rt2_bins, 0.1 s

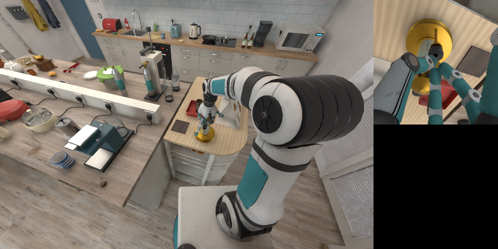R 521 57 207, 3 -1 -100, 79 62 2, 6, tips 0 -10 146, 111 -36 131, 7 9 147, -7 9 147, -110 -35 132. Base. Camera 19 185 777, 65 -2 -76, -2 -100 0

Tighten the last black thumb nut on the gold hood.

0 128 128 128 126 128 167 247 128 128 128 128 128 128 128 128 128 128 128 128 128 128 128 128 128 128
